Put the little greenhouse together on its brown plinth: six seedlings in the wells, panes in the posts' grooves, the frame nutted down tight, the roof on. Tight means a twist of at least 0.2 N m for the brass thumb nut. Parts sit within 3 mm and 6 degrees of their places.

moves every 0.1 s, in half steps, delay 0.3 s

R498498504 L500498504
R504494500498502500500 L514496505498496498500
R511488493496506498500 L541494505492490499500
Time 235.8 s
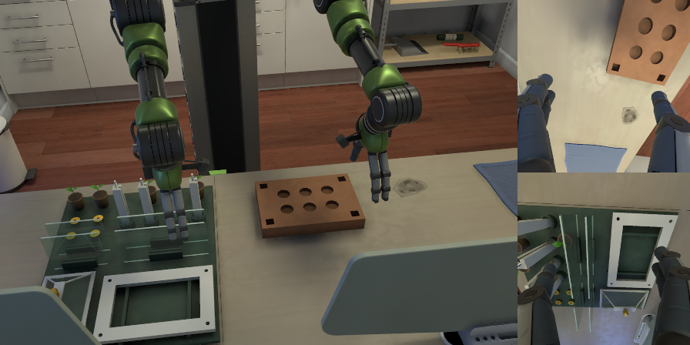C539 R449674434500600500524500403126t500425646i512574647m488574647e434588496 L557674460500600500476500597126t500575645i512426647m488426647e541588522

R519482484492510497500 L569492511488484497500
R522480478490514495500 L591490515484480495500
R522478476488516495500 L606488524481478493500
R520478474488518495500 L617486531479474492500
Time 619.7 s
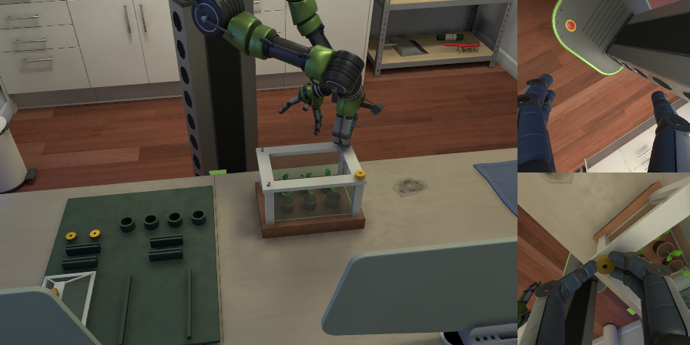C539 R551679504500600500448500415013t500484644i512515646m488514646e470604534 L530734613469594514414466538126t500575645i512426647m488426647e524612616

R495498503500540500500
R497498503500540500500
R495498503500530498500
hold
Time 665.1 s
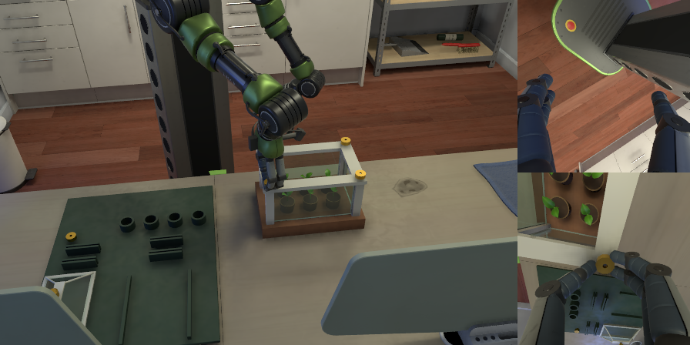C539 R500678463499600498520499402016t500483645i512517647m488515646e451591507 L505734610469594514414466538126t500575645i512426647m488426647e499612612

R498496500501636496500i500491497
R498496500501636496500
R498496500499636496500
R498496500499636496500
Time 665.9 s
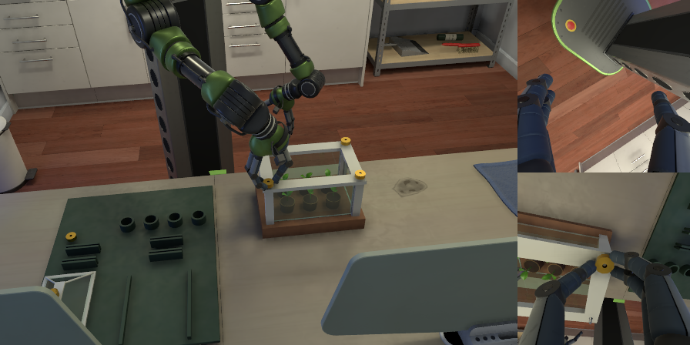C539 R500678463498600501402498481016t500482645i512516646m488515646e431607526 L505734610469594514414466538126t500575645i512426647m488426647e499612612

R498496500495600497500
R498496500495560495500
R499496502497526497500
hold
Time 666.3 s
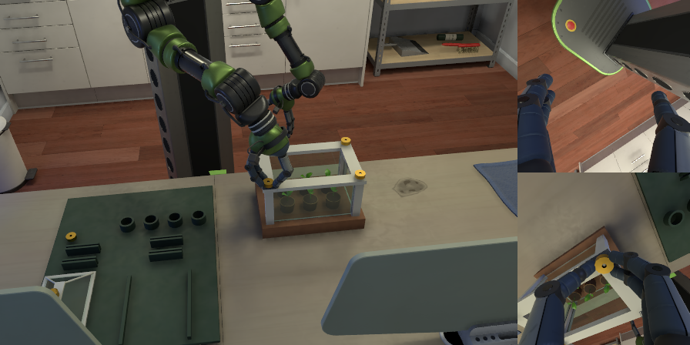C539 R500678463498600501414498550016t500482645i512514646m488515646e428609534 L505734609469594514414466538126t500575645i512426647m488426647e499612612

Ri500495498
hold
Rt500509497i500496499m500495499
R499496502500496498500t500503499i500499499m500498499
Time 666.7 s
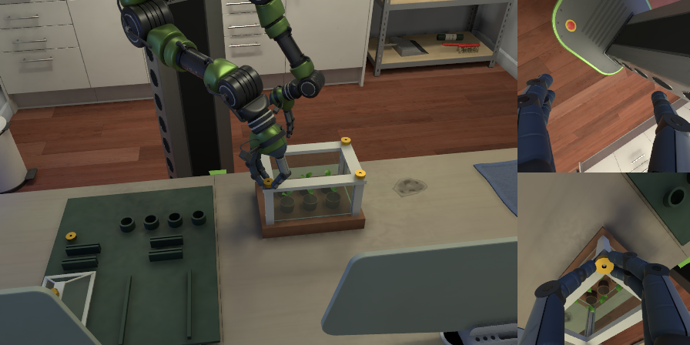C539 R500678463500600500420500560015t500482645i512514646m488515646e427610535 L505734609469594514414466538126t500575645i512426647m488426647e499612612

R499496502500490500500t500499500i500501500m500501500
R499496502500478500500t500498500i500502500m500502500
R498496500500462500500t500497500i500503500m500504500
R498498500500434500500t500497500i500504500m500505500
R498498500500406500500t500496499i500506500m500505500
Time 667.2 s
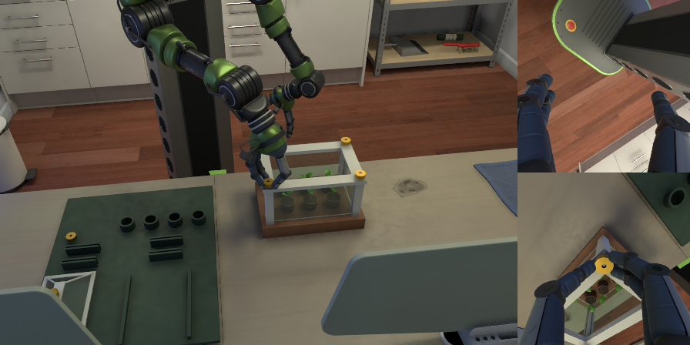C539 R500678463500600500418499557018t500480646i512515646m488516646e427609535 L505734609469594514414466538126t500575645i512426647m488426647e499612612

R500498502500386498500
R502498500501378498500
R502496500501376498500t500501500m500501500
R502496500501376498500i500501500
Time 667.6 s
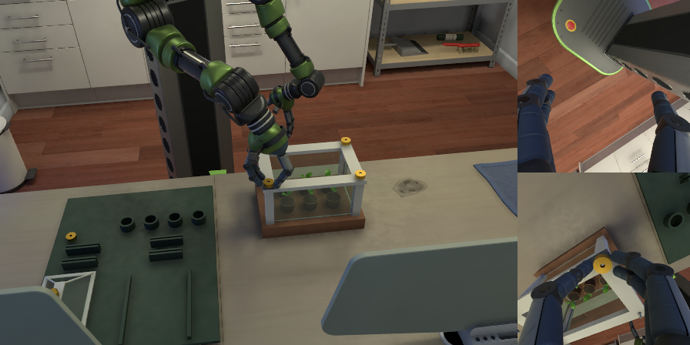C539 R499678463498600500402498520027t500476645i512520646m488521646e429608531 L505734610469594514414466538126t500575645i512426647m488426647e499612612

R500496500501376498500
R500498500502376500500
R500498500502376500500
R500496502502376501500
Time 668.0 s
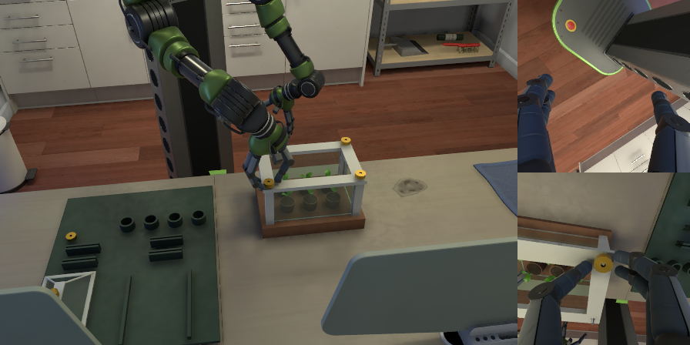C539 R500678463499600499414499449029t500476645i512522646m488522646e435604521 L505734609469594514414466538126t500575645i512426647m488426647e499612612

R499496502502376501500
R499496502502384501500
R499496504502418501500
R499496502500456500500
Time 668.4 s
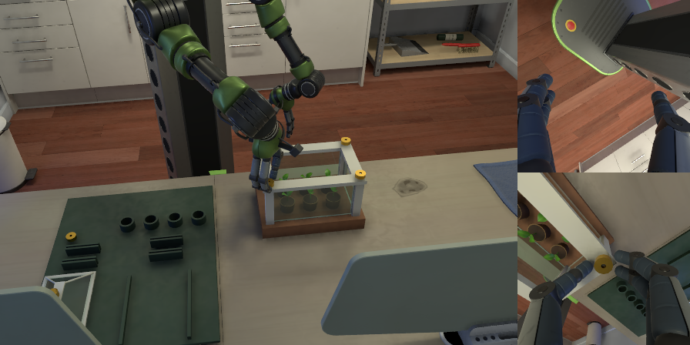C539 R500678463500600499470499405029t500477645i512522646m488522646e445596510 L505734609469594514414466538126t500575645i512426647m488426647e499612612

R499498502500484500500
hold
hold
hold
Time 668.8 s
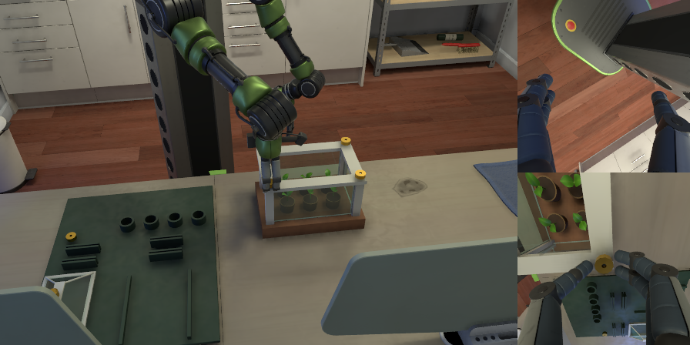C539 R500678463500600500515500401029t500477645i512522646m488522646e450592507 L505734609469594514414466538126t500575645i512426647m488426647e499612612

R496502501t500504500i500496500m500495500
R494504501498502500500
Rt500504500i500496500
Rt500504500i500496500m500495500
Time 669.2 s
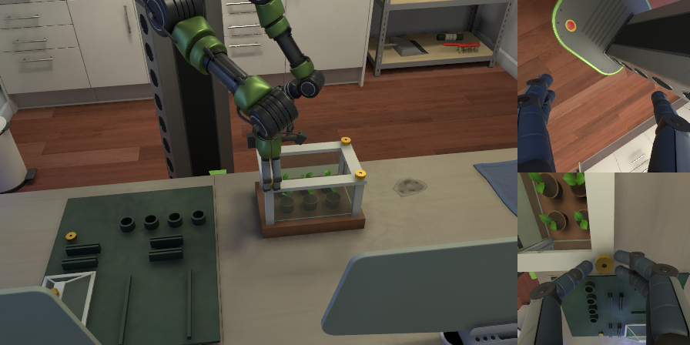C539 R500678463500600500516500401028t500477645i512522646m488522646e450591507 L505734609469594514414466538126t500575645i512426647m488426647e499612612

Rt500504500i500496500m500495500
R499498502500504500500t500499500i500496500m500495500
R499498502500516500500i500501500m500495500
R499500502500528500500t500505499i500497499m500497499
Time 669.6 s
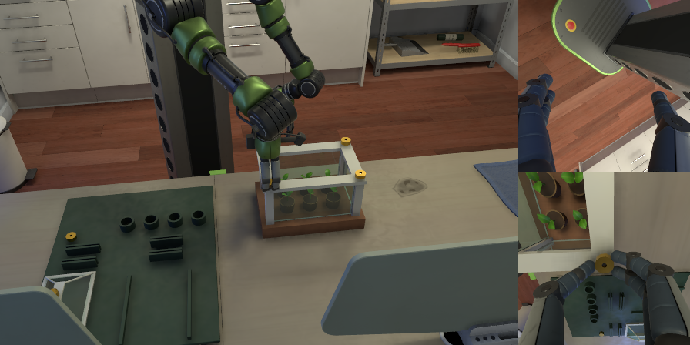C539 R499679463500600499515499401018t500481645i512518647m488516647e450592507 L505734610469594514414466538126t500575645i512426647m488426647e499612612

R497500503500538500500t500515494i500491496m500492496
R497498503500542500500t500519493i500486495m500487494
R499498502500544500500
R499498502500544500500t500518492i500485494m500486494
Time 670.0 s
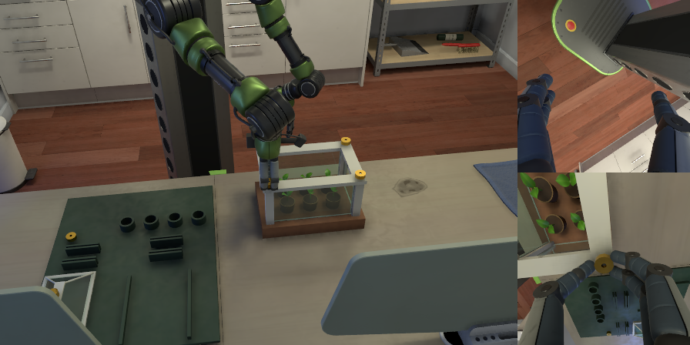C539 R500679463500600500502500400016t500482645i512517646m488513647e448593508 L505734609469594514414466538126t500575645i512426647m488426647e499612612

R498498500500546498500t500519491i500483493m500484493
R498498500500546498500t500520491i500482493m500483493
R499498502500544498500t500521490m500483492
R499496502500544500500i500482493
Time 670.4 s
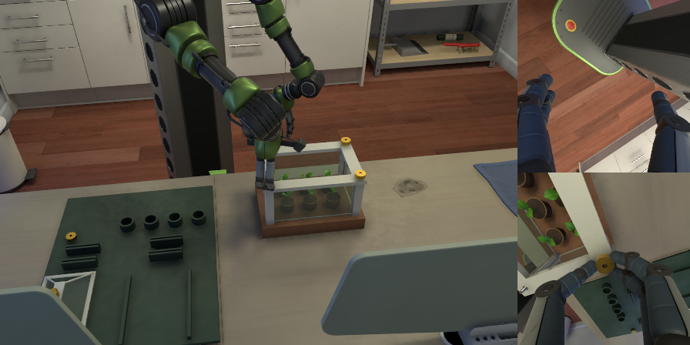C539 R500679463499600500476499403014t500484644i512516646m488513646e444596511 L505734610469594514414466538126t500575645i512426647m488426647e499612612

R499496502500544500500
R499498502500544500500
R499498502500544498500
R499498502500544498500
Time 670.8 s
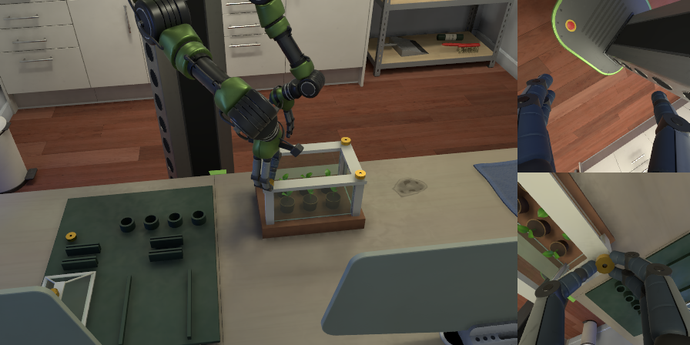C539 R500679463499600500451499413013t500484644i512516646m488512646e441599514 L505734609469594514414466538126t500575645i512426647m488426647e499612612

R499496502500544498500
R499496502500546500500
R499498502500546500500
R499498502500542500500
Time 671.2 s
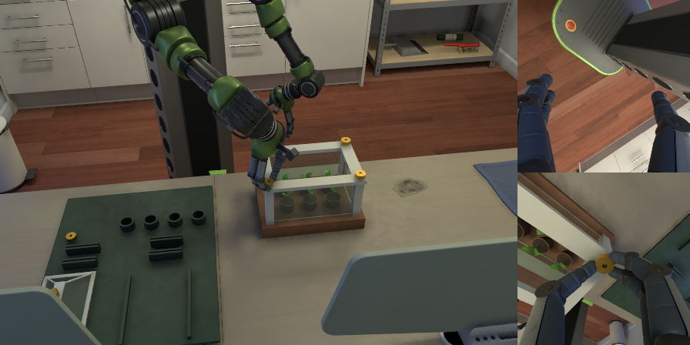C539 R500679463500600500431500428013t500484644i512516646m488512646e437602518 L505734609469594514414466538126t500575645i512426647m488426647e499612612

R499496502500530498500
hold
hold
hold
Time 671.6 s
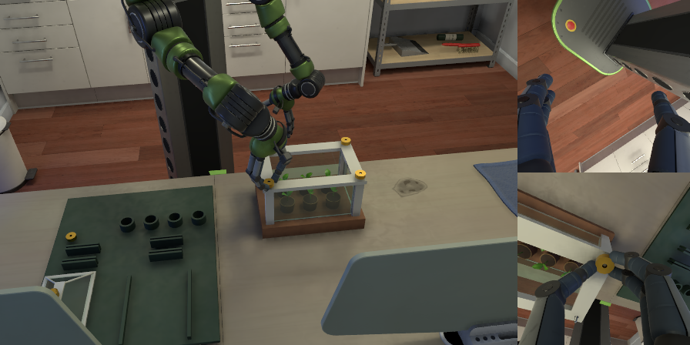C539 R500679463499600500415500447013t500484644i512516646m488512646e434604521 L505734609469594514414466538126t500575645i512426647m488426647e499612612

hold
R497496503500514500500
R497496503500528500500
R499496502500540500500
R499496502500544500500
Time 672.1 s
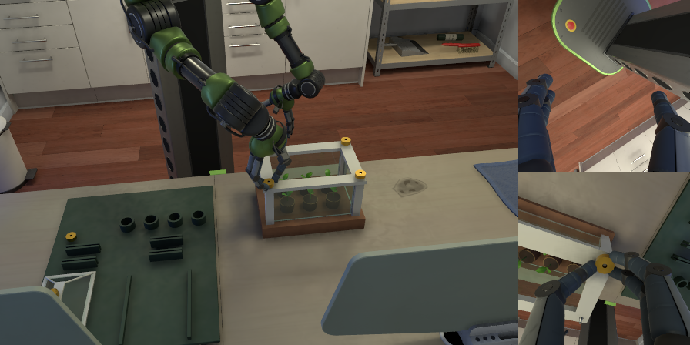C539 R500679463500600500414500449013t500484644i512516646m488512646e434605522 L505734609469594514414466538126t500575645i512426647m488426647e499612612

R499496502500544500500
R499496502500544500500
R499496502498544500500
R499496502498544500500
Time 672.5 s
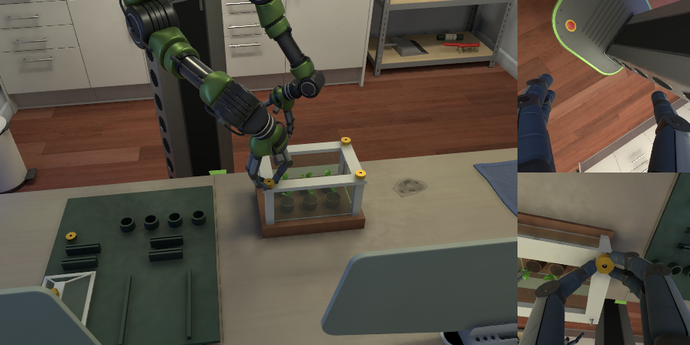C539 R500679463500600500405500469013t500484644i512516646m488512646e432606526 L505734609469594514414466538126t500575645i512426647m488426647e499612612

R499496502498544499500
R499496502500544498500
R499496502500546498500
R499496502500544500500
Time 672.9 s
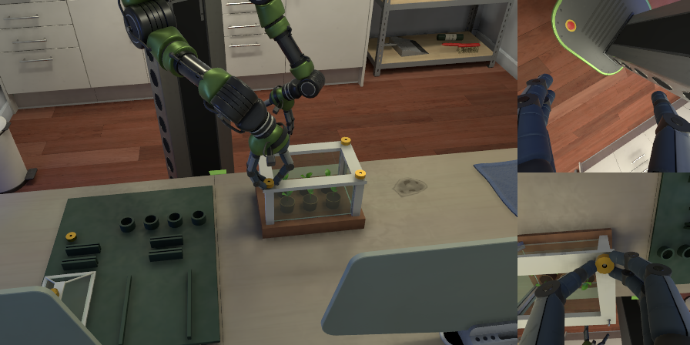C539 R500679463499600500400499493013t500484644i512515646m488513646e430608529 L505734609469594514414466538126t500575645i512426647m488426647e499612612

R499496502500532500500
hold
hold
hold
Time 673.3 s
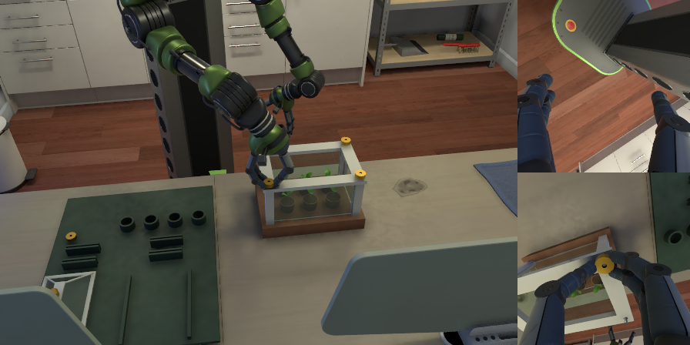C539 R500679463500600500402500518014t500483644i512516646m488513646e428609532 L505734609469594514414466538126t500575645i512426647m488426647e499612612

hold
R498496500498516500500
R498496500498528499500
R498496500500538498500
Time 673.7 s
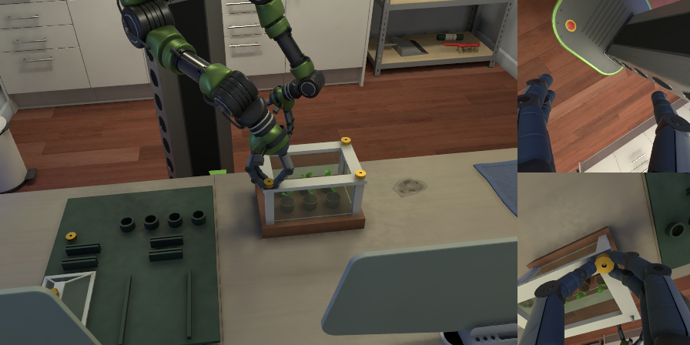C539 R500679463500600500402500522014t500483644i512516646m488513646e428609532 L505734609469594514414466538126t500575645i512426647m488426647e499612612

R498496500500540498500
R498496499500530500500t500522490i500480492m500489496
Ri500480491m500492497
hold
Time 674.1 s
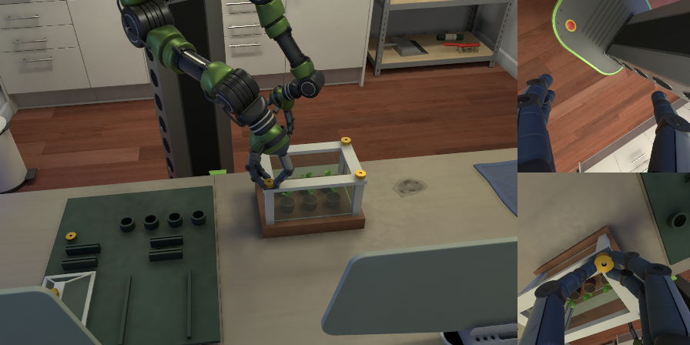C539 R501679464500600500408500539011t500484644i512516646m488508644e427609534 L505734610469594514414466538126t500575645i512426647m488426647e499612612

hold
hold
R493496496498512499500
R492496492498522499500
R492496492498530499500
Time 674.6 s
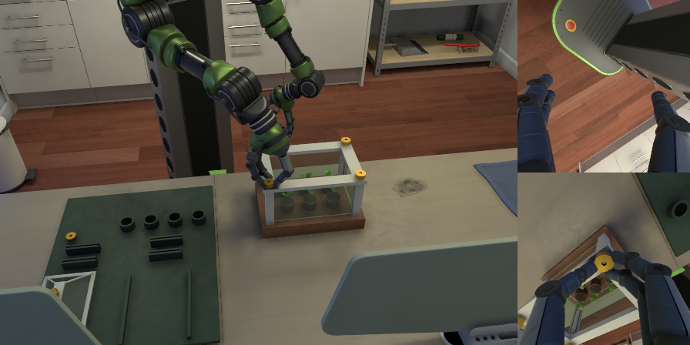C539 R501679464500600500411500545011t500484644i512516646m488508644e427609534 L505734610469594514414466538126t500575645i512426647m488426647e499612612

R492496492498530500500
R492496494498522500500
Rt500522489i500479490m500493497
hold
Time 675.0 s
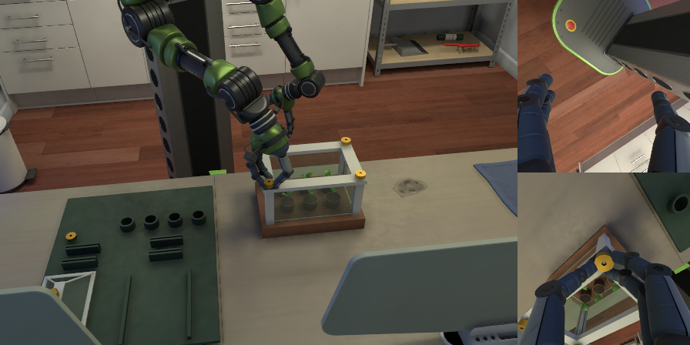C539 R501679463500600500416500554011t500484644i512516646m488508644e427610535 L505734610469594514414466538126t500575645i512426647m488426647e499612612

hold
hold
R496498501500500500500
hold
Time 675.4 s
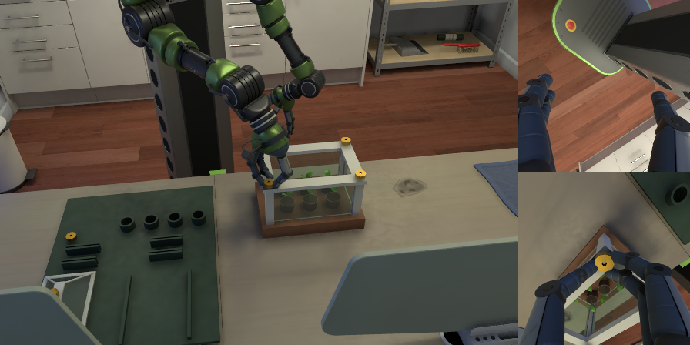C539 R501679463500600500420500560012t500484644i512516646m488508645e427610535 L505734610469594514414466538126t500575645i512426647m488426647e499612612

hold
hold
R496498501500500500500
hold
Ri500478490m500494498
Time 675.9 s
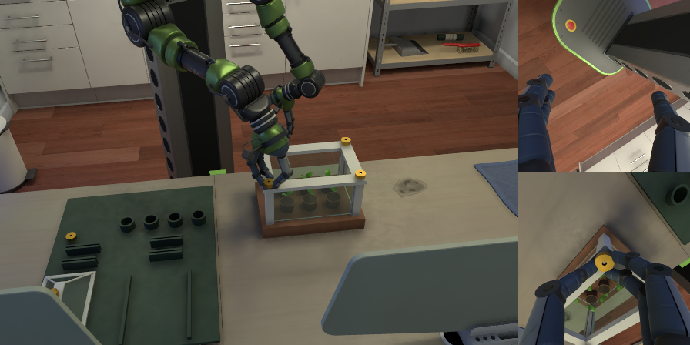C539 R501679464500600500419500559011t500484644i512517646m488508644e427609535 L505734609469594514414466538126t500575645i512426647m488426647e499612612

hold
R498498500500500500500
hold
hold
hold
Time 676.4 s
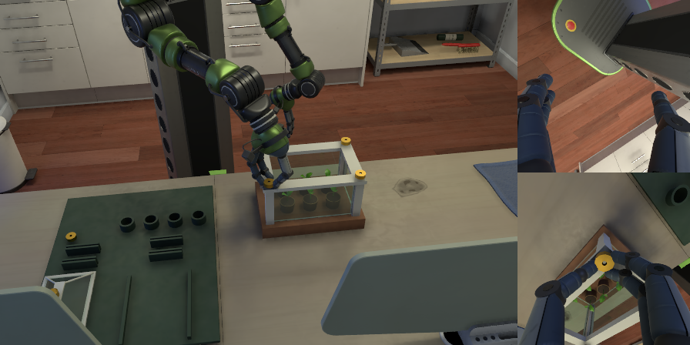C539 R501679464500600500419500558011t500484644i512517646m488508645e427609535 L505734609469594514414466538126t500575645i512426647m488426647e499612612

Rt500517493i500481492m500495499
Rt500507498i500492498m500498500
Rt500499500i500501500m500501500
Rt500498500i500502500m500502500
Rt500497500i500503500m500503500
Rt500497500i500504500m500504500
Rt500491500i500508500m500516501
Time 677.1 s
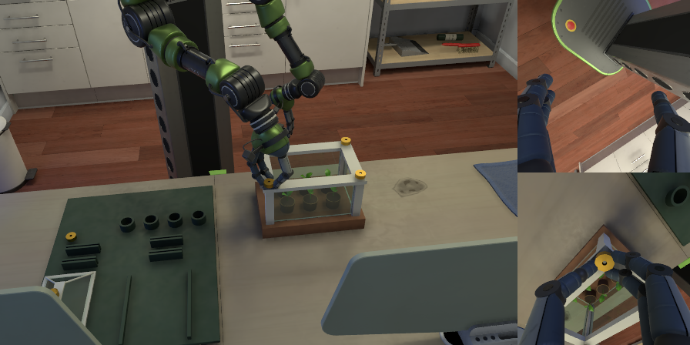C539 R501679464500600500418500558014t500483645i512519647m488509645e427609535 L505734610469594514414466538126t500575645i512426647m488426647e499612612

Rt500491501m500519501
Rt500494501i500504500m500514501
Rm500505501
R499498502i500499500
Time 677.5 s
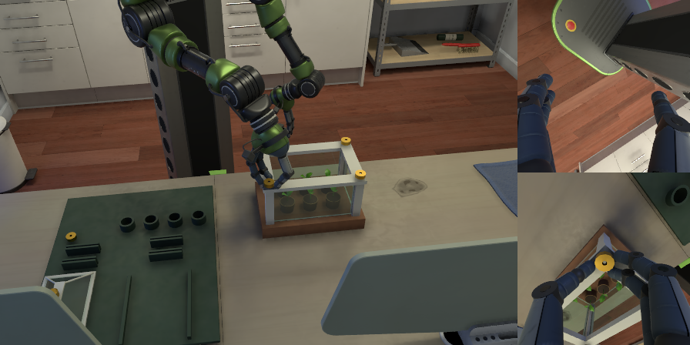C539 R501679463500600500419500558027t500477645i512524647m488517646e427609535 L505734609469594514414466538126t500575645i512426647m488426647e499612612

R496486499498506500500
R492472494
R492456494
R493450498
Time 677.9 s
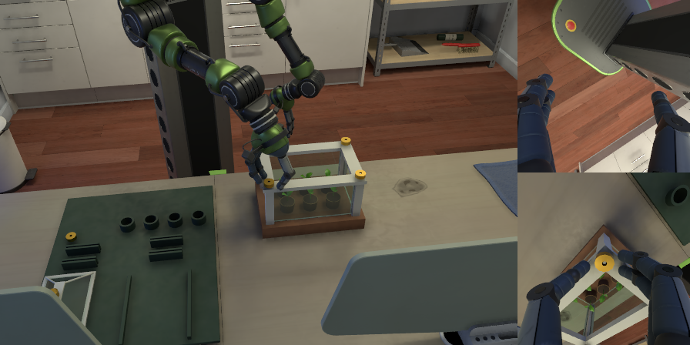C539 R501679464500600500419500558037t500473646i512526647m488527647e427609535 L505734610469594514414466538126t500575645i512426647m488426647e499612612

R496460501
hold
hold
hold
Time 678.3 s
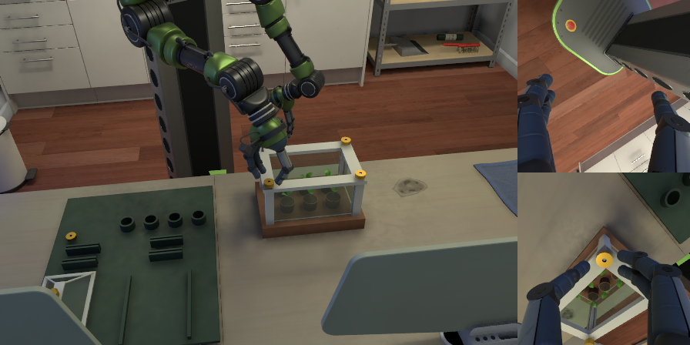C539 R500672463500600499420500560036t500473646i512526647m488526647e426610536 L505734609469594514414466538126t500575645i512426647m488426647e499612612

B500499500
B496493500
B490480500
B483466501
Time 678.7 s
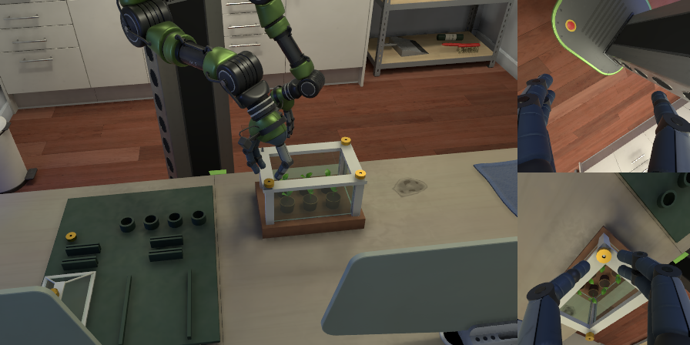C539 R500670463500600499420500560036t500473646i512526647m488526647e426610536 L505734609469594514414466538126t500575645i512426647m488426647e499612612

B479456501
B478454501
B480458501
B484469501
